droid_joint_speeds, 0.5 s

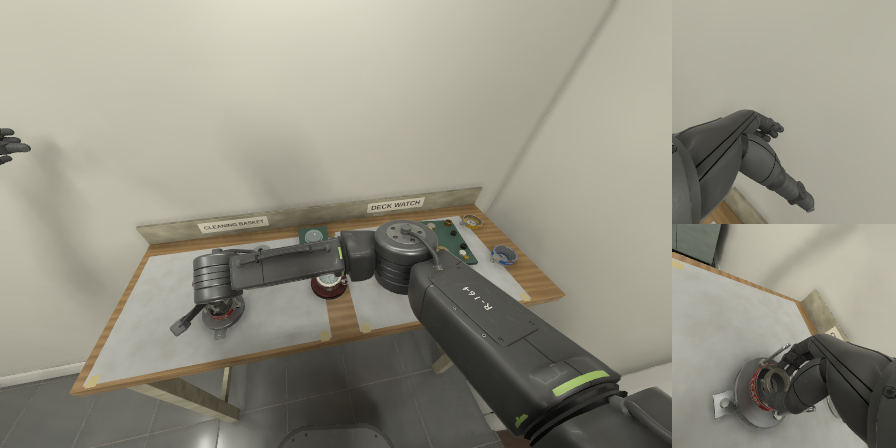R joints 76 -12 -94 88 46 -66 57, 387 258 42, 0 0 -100, 65 76 0, 33, tips 13 16 105, 18 62 105, 3 62 105, -10 56 102, -23 57 92. L joints 141 105 -112 108 -102 42 -88, 500 502 366, 79 -58 -22, -58 -81 3, 81, tips 13 10 103, 18 -89 104, 3 -90 105, -11 -90 102, -24 -88 86. Torso joints 684. Base. Camera 135 1 519, 72 -3 -69, -3 -100 0

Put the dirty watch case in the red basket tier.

[0.00, 0.00, 0.00, 0.00, 0.00, 0.00, 0.00, 0.45, 0.001, -0.014, 0.000, 0.000, 0.016, 0.000, 0.000, 0.012, 0.000, 0.000, 0.025, 0.000, 0.000, 0.020, 0.000, 0.00, 0.00, 0.00, 0.00, 0.00, 0.00, 0.00, 0.00, 0.000, 0.000, 0.000, 0.000, 0.000, 0.000, 0.000, 0.000, 0.000, 0.000, 0.000, 0.000, 0.000, 0.000, 0.000, 0.000, 0.000, 0.000, 0.000]
